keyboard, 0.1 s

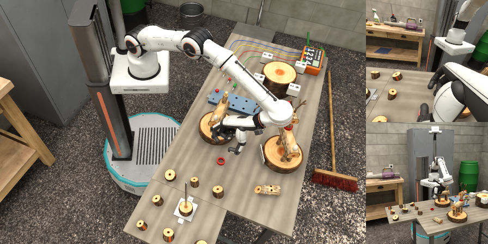R 171 1053 651, -30 90 -33, -75 -1 66, 28, tips 23 32 155, 24 101 156, 9 62 105, -14 57 94, -30 56 85. Base. Camera 2026, 0 80 60, 100 0 0

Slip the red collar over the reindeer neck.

> f23 e2 x1
